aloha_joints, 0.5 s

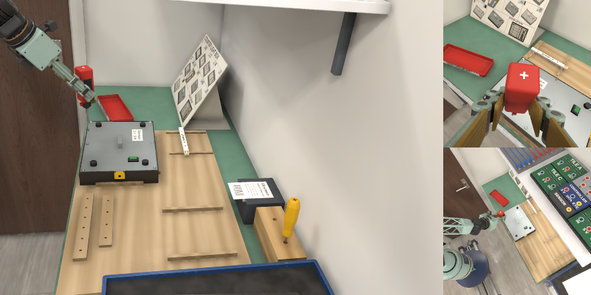R joints 9 9 131 73 25 -103, 694 36 224, 55 32 -77, 50 -86 0, 41. Torso joints 31. Base. Camera 835 -1203 739, 22 84 -49, 98 -19 10
[0.152, 0.155, 2.283, 1.278, 0.432, -1.805, 0.23, 0.031, 0.000, 0.000, 0.000]

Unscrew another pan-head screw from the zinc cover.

[0.234, 0.164, 2.270, 1.226, 0.463, -1.819, 0.18, 0.031, 0.000, 0.000, 0.000]
